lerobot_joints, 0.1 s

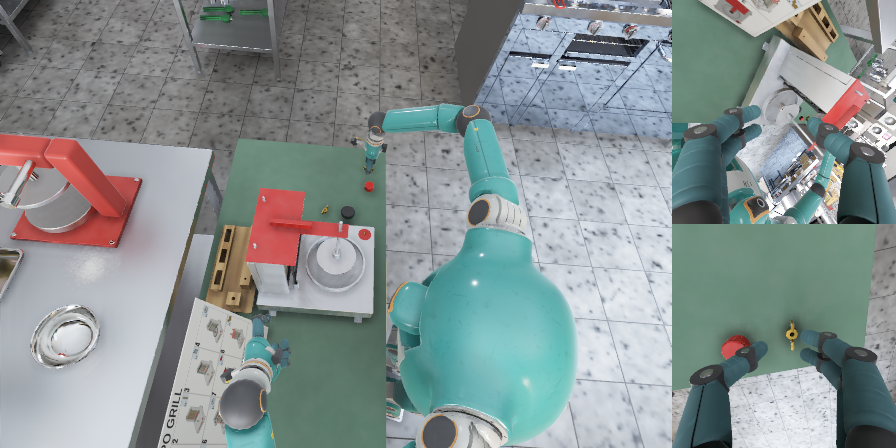R joints 39 87 -53 78 93 -61 82, 390 -591 50, 1 -3 -100, 14 -99 3, 36, tips 0 -27 145, 12 26 147, -12 26 146. L joints 53 64 -14 120 -80 83 12, 421 150 335, 14 -62 -77, 63 -54 55, 51, tips 0 34 146, 12 -33 147, -12 -33 147. Torso joints 468. Base. Camera 273 290 1174, 12 -47 -88, -94 -34 5
{"right_j1.pos": 38.5, "right_j2.pos": 87.2, "right_j3.pos": -53.5, "right_j4.pos": 77.8, "right_j5.pos": 93.2, "right_j6.pos": -61.2, "right_j7.pos": 82.2, "right_grip.pos": 28, "right_thumb_x.pos": 0.0, "right_thumb_y.pos": -27.0, "right_thumb_z.pos": 145.2, "right_index_x.pos": 11.5, "right_index_y.pos": 26.1, "right_index_z.pos": 146.6, "right_middle_x.pos": -11.5, "right_middle_y.pos": 25.7, "right_middle_z.pos": 146.5, "left_j1.pos": 52.7, "left_j2.pos": 63.5, "left_j3.pos": -13.9, "left_j4.pos": 119.7, "left_j5.pos": -79.8, "left_j6.pos": 83.3, "left_j7.pos": 11.7, "left_grip.pos": 40, "left_thumb_x.pos": 0.0, "left_thumb_y.pos": 34.4, "left_thumb_z.pos": 145.5, "left_index_x.pos": 11.5, "left_index_y.pos": -33.4, "left_index_z.pos": 147.0, "left_middle_x.pos": -11.5, "left_middle_y.pos": -32.9, "left_middle_z.pos": 146.6, "t1.pos": 467.6, "forward.pos": 0.0, "left.pos": 0.0, "turn_left.pos": 0.0}

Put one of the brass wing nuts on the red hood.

{"right_j1.pos": 38.5, "right_j2.pos": 86.1, "right_j3.pos": -53.6, "right_j4.pos": 75.9, "right_j5.pos": 93.2, "right_j6.pos": -61.0, "right_j7.pos": 81.0, "right_grip.pos": 25, "right_thumb_x.pos": 0.0, "right_thumb_y.pos": -23.0, "right_thumb_z.pos": 145.2, "right_index_x.pos": 11.5, "right_index_y.pos": 22.1, "right_index_z.pos": 146.5, "right_middle_x.pos": -11.5, "right_middle_y.pos": 21.7, "right_middle_z.pos": 146.5, "left_j1.pos": 52.8, "left_j2.pos": 63.5, "left_j3.pos": -14.0, "left_j4.pos": 119.7, "left_j5.pos": -79.8, "left_j6.pos": 83.3, "left_j7.pos": 11.8, "left_grip.pos": 40, "left_thumb_x.pos": 0.0, "left_thumb_y.pos": 34.2, "left_thumb_z.pos": 145.5, "left_index_x.pos": 11.5, "left_index_y.pos": -34.0, "left_index_z.pos": 147.0, "left_middle_x.pos": -11.5, "left_middle_y.pos": -32.6, "left_middle_z.pos": 146.6, "t1.pos": 467.6, "forward.pos": 0.0, "left.pos": 0.0, "turn_left.pos": 0.0}
